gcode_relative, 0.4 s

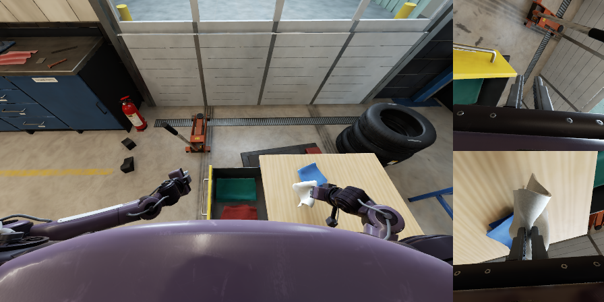R 321 -385 953, 38 -3 -92, 23 97 6, 8. L 421 196 914, 67 -6 -74, 70 37 61, 15. Base. Head 0 58. Camera 122 0 1619, 53 0 -85, 0 -100 0

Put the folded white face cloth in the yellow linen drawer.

T1 G91 G1 X36.3 Y43.8 Z-0.1 A6.5 B-0.8 C-12.7 S4.3
T2 G91 G1 X-0.1 Y0.4 Z0.0
